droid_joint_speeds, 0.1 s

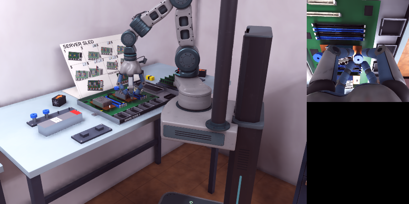R joints 64 -78 0 135 0 45 -98, 388 -90 65, 0 0 -100, -37 93 0, 35, tips 0 -27 157, 27 0 157, 0 27 157, -27 0 158. Torso joints 581. Base. Camera -149 1161 584, 30 -87 -39, -95 -32 0

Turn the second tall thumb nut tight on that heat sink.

[0.06, -0.03, 0.03, -0.02, -0.02, -0.01, -2.14, 0.78, 0.000, 0.000, 0.000, -0.011, 0.000, -0.001, 0.000, 0.000, 0.000, 0.000, 0.000, 0.000, 0.000, 0.000, 0.000, 0.00]
